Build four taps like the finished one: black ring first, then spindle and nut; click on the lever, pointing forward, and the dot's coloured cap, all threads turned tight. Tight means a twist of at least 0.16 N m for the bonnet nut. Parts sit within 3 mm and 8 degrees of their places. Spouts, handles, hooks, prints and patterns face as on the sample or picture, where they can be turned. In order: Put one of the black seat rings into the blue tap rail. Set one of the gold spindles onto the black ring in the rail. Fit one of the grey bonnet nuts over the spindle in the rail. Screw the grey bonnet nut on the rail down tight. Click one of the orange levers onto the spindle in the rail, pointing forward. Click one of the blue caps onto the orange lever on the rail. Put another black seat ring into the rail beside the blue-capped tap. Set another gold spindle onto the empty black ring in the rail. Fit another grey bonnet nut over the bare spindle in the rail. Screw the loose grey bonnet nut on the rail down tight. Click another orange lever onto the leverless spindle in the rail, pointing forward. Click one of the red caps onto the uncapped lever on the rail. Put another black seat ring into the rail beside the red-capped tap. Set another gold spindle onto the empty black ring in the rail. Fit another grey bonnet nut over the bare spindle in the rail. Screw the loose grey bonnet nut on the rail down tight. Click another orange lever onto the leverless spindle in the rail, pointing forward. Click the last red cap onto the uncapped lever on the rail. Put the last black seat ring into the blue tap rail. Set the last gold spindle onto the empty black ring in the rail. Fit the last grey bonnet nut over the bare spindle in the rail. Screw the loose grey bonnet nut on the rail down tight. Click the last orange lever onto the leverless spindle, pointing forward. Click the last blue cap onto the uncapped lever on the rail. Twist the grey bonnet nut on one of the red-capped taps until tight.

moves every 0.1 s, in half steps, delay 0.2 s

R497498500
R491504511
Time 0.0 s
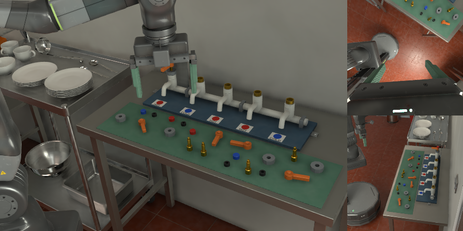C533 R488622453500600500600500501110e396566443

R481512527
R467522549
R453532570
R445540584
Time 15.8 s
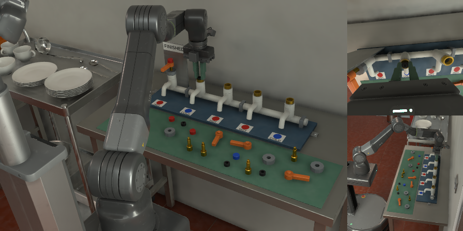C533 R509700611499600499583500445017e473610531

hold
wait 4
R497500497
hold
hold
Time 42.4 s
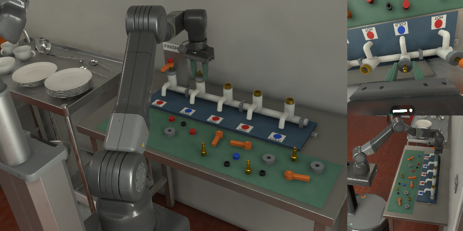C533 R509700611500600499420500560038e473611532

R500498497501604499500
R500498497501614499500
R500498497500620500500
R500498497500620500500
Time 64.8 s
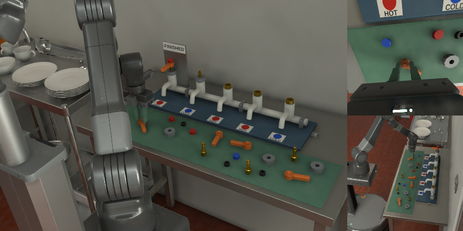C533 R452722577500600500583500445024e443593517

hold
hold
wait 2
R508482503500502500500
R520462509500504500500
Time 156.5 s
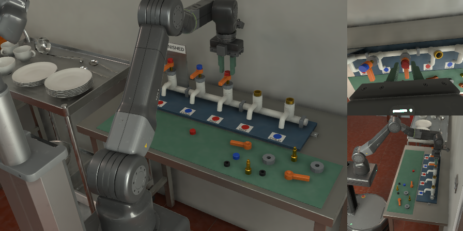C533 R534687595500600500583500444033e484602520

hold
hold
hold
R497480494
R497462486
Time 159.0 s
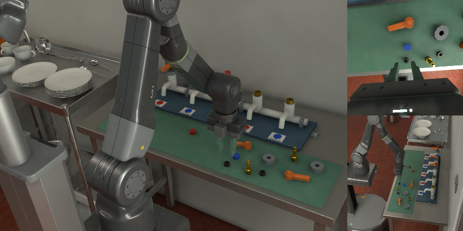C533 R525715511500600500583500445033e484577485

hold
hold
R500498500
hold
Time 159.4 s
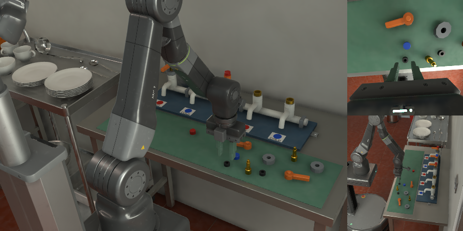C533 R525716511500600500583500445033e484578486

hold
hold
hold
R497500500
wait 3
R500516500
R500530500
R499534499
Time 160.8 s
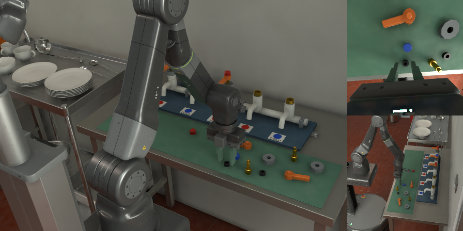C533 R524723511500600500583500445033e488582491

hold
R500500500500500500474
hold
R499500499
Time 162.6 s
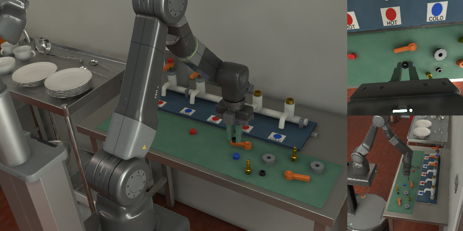C533 R535711532500600500583500445018e488583494

R545458587
R546458586
R546458586
R545460587
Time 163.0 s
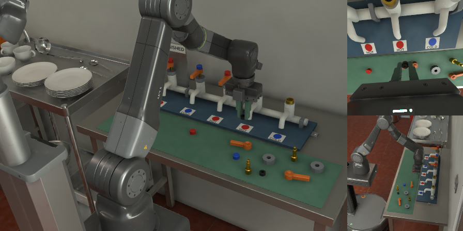C533 R546701553500600500583500445017e491589502

R544460586
R538466571
R530474557
R520482539
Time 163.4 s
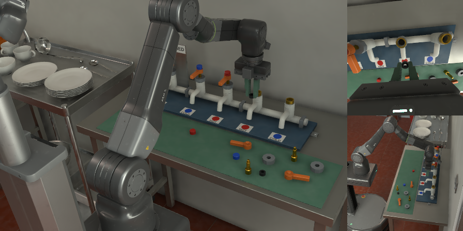C533 R554694569499600500583500445017e495598510

R514490526
R507498513
R503504506
hold
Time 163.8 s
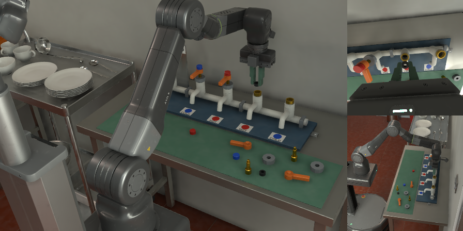C533 R558691578500600500583500445017e498602514

hold
R499498499
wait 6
R499512499
R500526497
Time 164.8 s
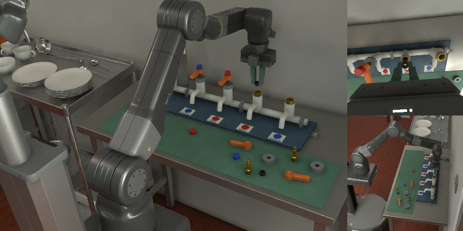C533 R559692578500600500583500445017e498603515

R500532497
R500526500
R499518499
R499512499
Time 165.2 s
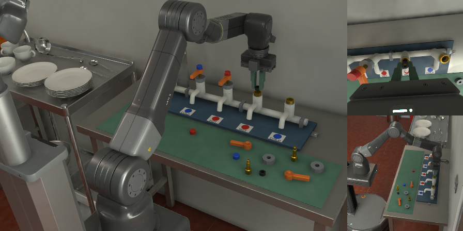C533 R559698578500600500583500445017e499605516

R499510499
R499510499
R499506499
R499500499
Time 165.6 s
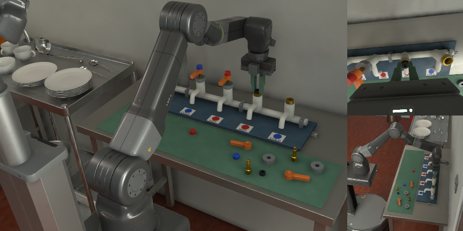C533 R559700578500600500583500445017e499606516

hold
hold
R499496499
hold
R499494499
hold
hold
R499496499501500499512
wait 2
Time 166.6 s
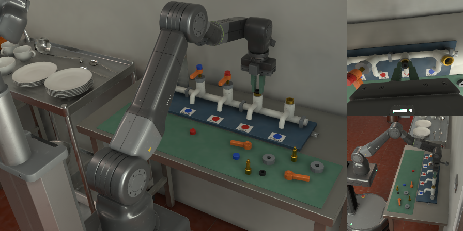C533 R559700578500600500583500445017e499605516

hold
hold
hold
hold
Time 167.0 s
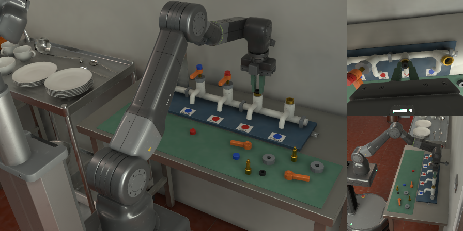C533 R559700578500600500583500445029e499605516

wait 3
R497482491
R495468480
R485474450
R477492419499500501497
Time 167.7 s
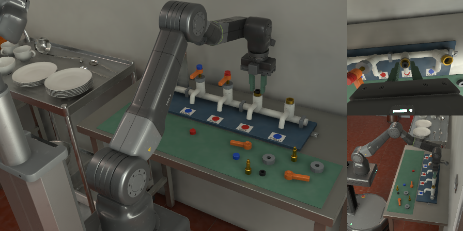C533 R559697577500600501583500445029e498603514

R472506399
R471514395
R471518392
R472516393
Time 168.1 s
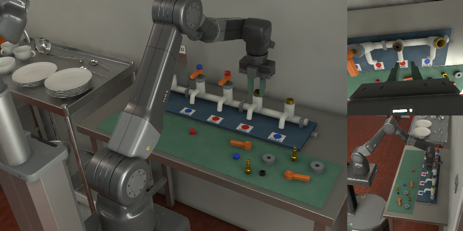C533 R554697560500600500583500445026e494592503

R472516393
R469516393
R469518393
R469518393
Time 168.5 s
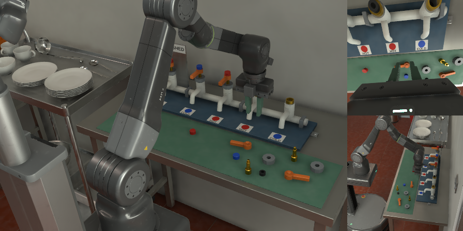C533 R549701537500600500583500445026e491583491

R471518395
R472516396
R478514410
R480514427
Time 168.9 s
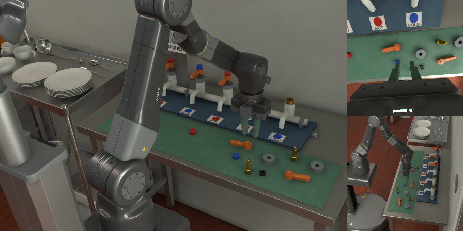C533 R543705514500600500583501445026e489578481

R485514453
R491512470
R495510486
R496508493
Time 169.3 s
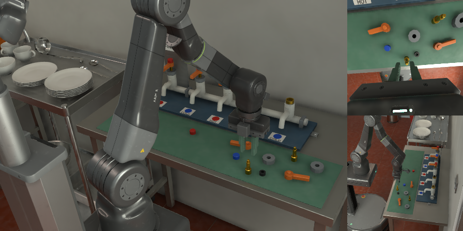C533 R540708501500600500583501445026e489576477

R499504499
R500502500
hold
hold
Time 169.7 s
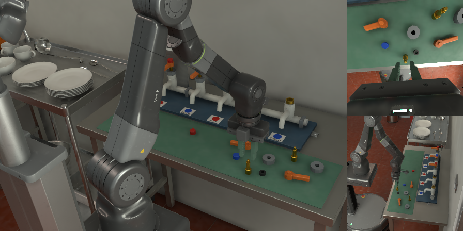C533 R540710500500600500583500445026e489577477

R499512499
R500526500
R500536500
R500536500
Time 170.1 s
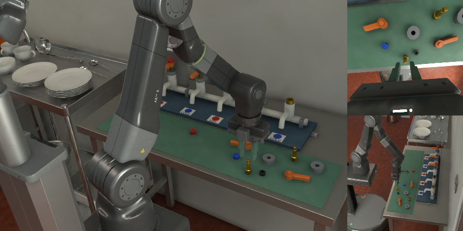C533 R540713500499600500583500445026e491578479

R499528499
R497518500
R496512499
R499508499
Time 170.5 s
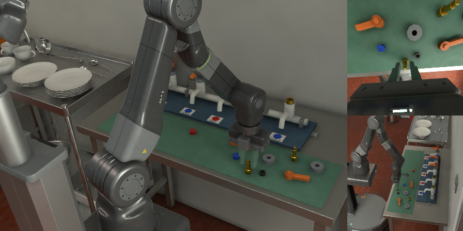C533 R540718500499600500583500445026e495581483

R499504499
hold
hold
R499498499501500499474
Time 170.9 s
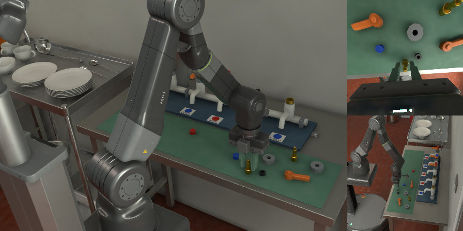C533 R540720500500600500583500445026e496582483

hold
R499500499
hold
hold
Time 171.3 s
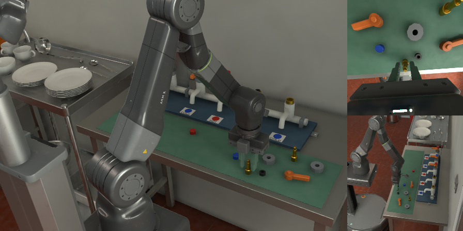C533 R540720500500600501583500445025e496582483

hold
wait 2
R501482510
R504466524
R510456551
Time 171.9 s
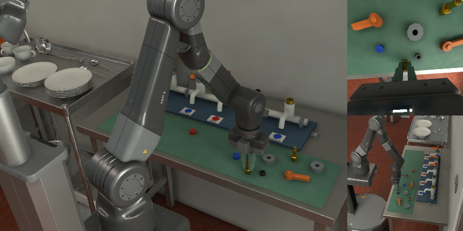C533 R540719500500600501583500445011e495581483

R518454577
R524454594
R524456599
R525456601
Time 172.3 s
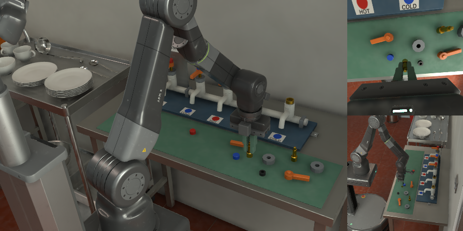C533 R544709518500600500583500445011e492581485

R525454601
R525456598
R524456599500500500500
R524458599
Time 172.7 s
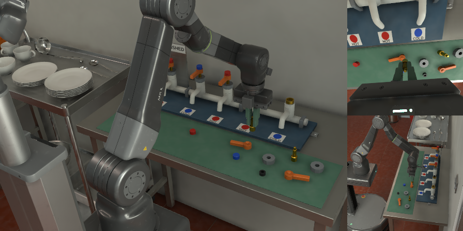C533 R549701537500600500583500445011e491584493

R525462601
R526468602
R525474601
R522482590
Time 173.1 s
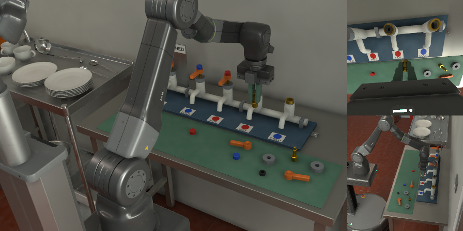C533 R554693559500600500583500445011e494591503

R517490572
R512496550
R508500531
R504502516
